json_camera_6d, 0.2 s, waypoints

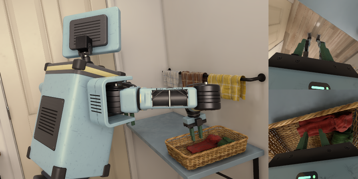R 330 251 1132, 18 97 18, 92 -23 31, 36. L -24 196 1289, 13 98 18, 58 7 -81, 49. Base. Camera 1352, -13 -98 -17
{"right": {"position": [0.330, 0.251, 1.132], "rotation": [-0.339, -0.113, 0.934, 0.923, -0.233, 0.306], "gripper": 0.036}, "left": {"position": [-0.024, 0.196, 1.289], "rotation": [0.806, -0.209, 0.553, 0.576, 0.067, -0.814], "gripper": 0.049}, "base": [0.000, 0.000, 0.000]}

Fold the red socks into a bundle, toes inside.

{"right": {"position": [0.320, 0.261, 1.130], "rotation": [-0.331, -0.115, 0.937, 0.934, -0.178, 0.308], "gripper": 0.036}, "left": {"position": [-0.024, 0.196, 1.289], "rotation": [0.806, -0.209, 0.553, 0.576, 0.068, -0.814], "gripper": 0.049}, "base": [0.000, 0.000, 0.000]}
